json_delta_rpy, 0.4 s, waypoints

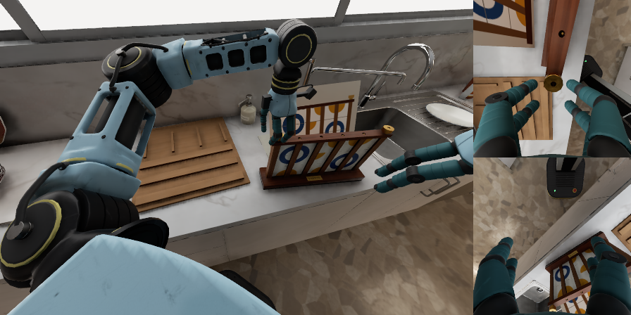R 380 -158 1253, 0 0 -100, 0 100 0, 112, tips 19 -66 131, 19 66 131, -19 66 131, -19 -66 131. L 487 138 1174, 0 0 -100, -68 -74 0, 41, tips 19 29 131, 19 -29 131, -19 -28 131, -19 28 131. Base. Head 32 49. Camera 121 41 1480, 56 35 -75, 52 -85 0

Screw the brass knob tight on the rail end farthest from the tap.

{"right": {"position": {"x": 0.0, "y": -0.1, "z": -0.1}, "index": {"index_x": 0.0, "index_y": -0.1, "index_z": 0.0}, "middle": {"middle_x": 0.0, "middle_y": -0.1, "middle_z": 0.0}}, "left": {"position": {"x": -5.0, "y": -16.5, "z": -6.4}, "rotation": {"roll": -0.3, "pitch": 0.1, "yaw": 52.1}, "index": {"index_x": 0.0, "index_y": 0.2, "index_z": 0.0}, "middle": {"middle_x": 0.0, "middle_y": 0.2, "middle_z": 0.2}, "ring": {"ring_x": 0.0, "ring_y": -0.5, "ring_z": 0.0}}, "base": {"forward": 0.0, "left": 0.1, "turn_left": 0.0}}
